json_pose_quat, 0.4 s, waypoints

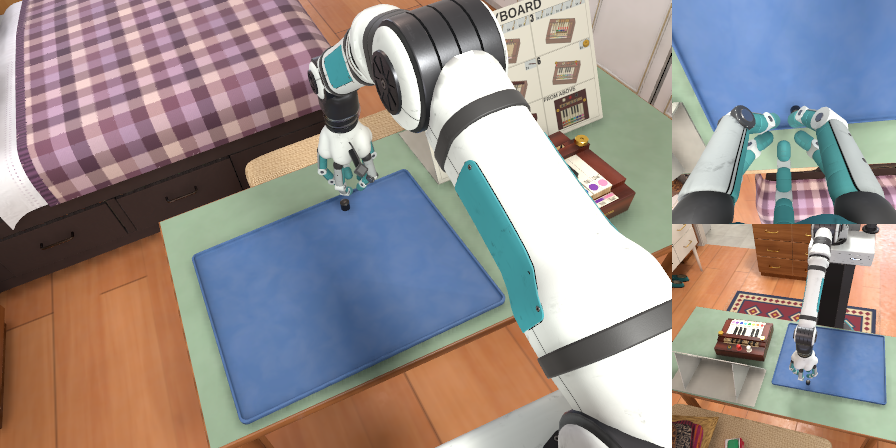R 740 -6 85, 0 0 -100, 85 52 0, 27, tips 0 -21 146, 21 -7 146, 13 17 146, -13 17 147, -21 -7 146. Base. Camera 46 195 826, 63 -14 -77, -36 -92 -13
{"arm": {"position": [0.740, -0.006, 0.085], "rotation": [0.001, -0.489, -0.872, 0.002], "gripper": 0.027, "thumb": [0.000, -0.021, 0.146], "index": [0.021, -0.007, 0.146], "middle": [0.013, 0.017, 0.146], "ring": [-0.013, 0.017, 0.147], "little": [-0.021, -0.007, 0.146]}, "base": [0.000, 0.000, 0.000]}

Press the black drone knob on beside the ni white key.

{"arm": {"position": [0.745, 0.016, 0.063], "rotation": [0.000, -0.490, -0.872, -0.002], "index": [0.021, -0.007, 0.147], "middle": [0.013, 0.018, 0.146], "ring": [-0.013, 0.017, 0.146]}}
